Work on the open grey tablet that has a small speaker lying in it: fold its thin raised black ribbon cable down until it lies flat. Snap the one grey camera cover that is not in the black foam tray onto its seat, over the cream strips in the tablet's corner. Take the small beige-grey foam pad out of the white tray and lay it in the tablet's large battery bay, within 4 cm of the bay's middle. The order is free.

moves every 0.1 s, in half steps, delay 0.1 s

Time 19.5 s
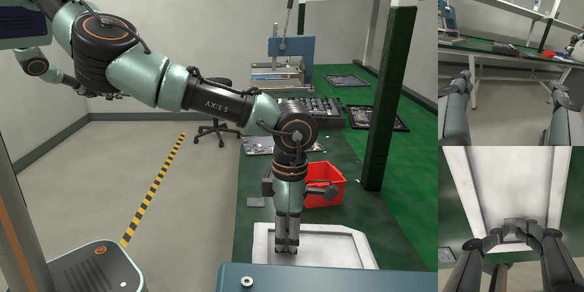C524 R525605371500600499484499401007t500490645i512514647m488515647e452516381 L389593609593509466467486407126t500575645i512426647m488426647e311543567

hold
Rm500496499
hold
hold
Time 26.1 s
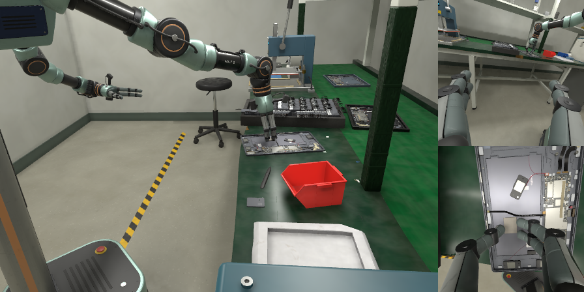C524 R536605504517599501505500400018t500481646i512517647m488517647e462519465 L389593609593509466467486407126t500575645i512426647m488426647e311543566

hold
R496482498
R496466496500500498500t500496500i500504500m500504500
R497458490503500494500t500495500i500505500m500505500
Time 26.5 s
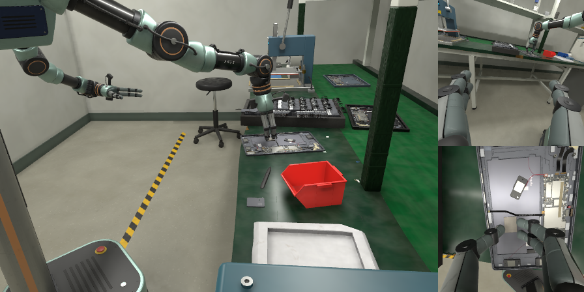C524 R535603504517599501505500400019t500481646i512517647m488517647e461521464 L389593609593509466467486407126t500575645i512426647m488426647e311543566

R497454484505500490500
R500456478505500486500
R501460470508500479500
R502466460513500471500i500501500
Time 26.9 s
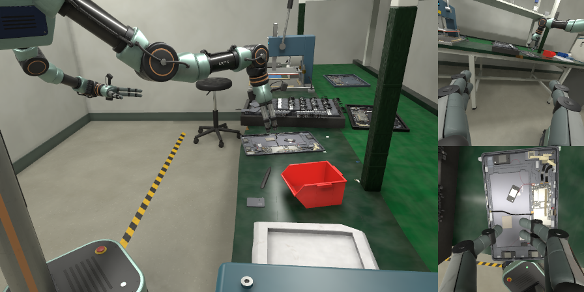C524 R536594501525597504505503400028t500477646i512522647m488522647e455532456 L389593609593509466467486407126t500575645i512426647m488426647e311543566

R501464448518500461500
R504462438520500454500
R503460424521502450500
R502460414521502450500
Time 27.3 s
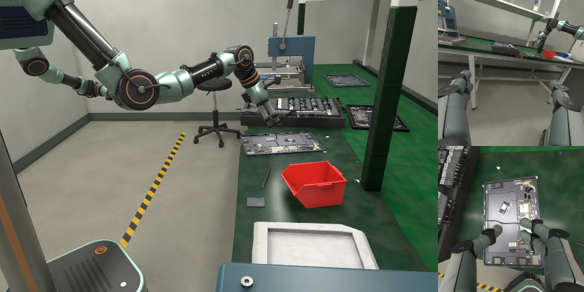C524 R537586490552584515508513401029t500476646i512523647m488522647e444546438 L389593609593509466467486407126t500575645i512426647m488426647e311543567

R497464399514504455500
R491468383507506463500
R483478376500508478500
R475488373492510495500
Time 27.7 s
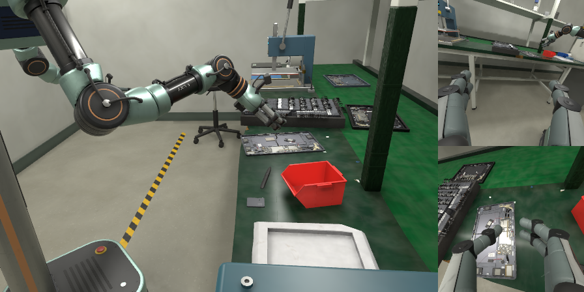C524 R536579468574564519509519402029t500476646i512523647m488522647e434548408 L389593609593509466467486407126t500575645i512426647m488426647e311543567

R469498373487512511500
R465508374486512525500
R459516382486510539500
R456524392489508549500
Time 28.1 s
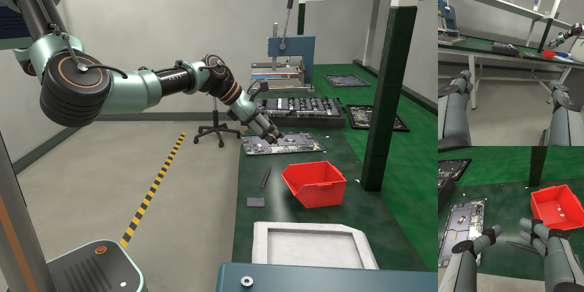C524 R529579442568573508500511401029t500476646i512523647m488522647e437530380 L389593608593509466467486407126t500575645i512426647m488426647e311543567

R454528407493506554500
R457528420495504558500
R462526432495504556500
R463526438497504552500
